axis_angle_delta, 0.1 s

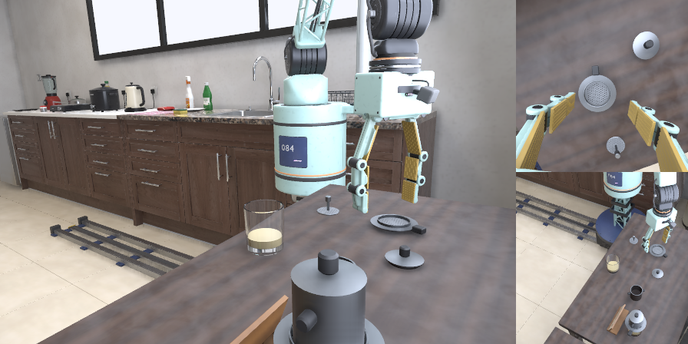R 592 498 61, 0 -2 -100, 86 -51 1, 112. Camera 1292 713 288, -77 -59 -23, -60 80 -4

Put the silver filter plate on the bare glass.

position: -0.5 1.4 -1.0; rotation: 0.35 -0.03 0.94 3.2
